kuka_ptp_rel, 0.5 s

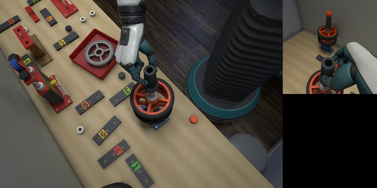R joints 34 58 103 67 -82 44, 530 -421 1165, 17 49 -86, 94 -33 0, 15, tips 15 26 124, 15 68 125, 7 45 63, -10 43 56, -22 42 51. Torso joints 389. Base. Camera 749 -342 1626, -33 -17 -93, -28 96 -8

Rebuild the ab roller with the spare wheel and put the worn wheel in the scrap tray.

PTP_REL {A1 -9.24, A2 0.47, A3 0.31, A4 -1.08, A5 8.94, A6 -1.10}
GRIP(0.5)
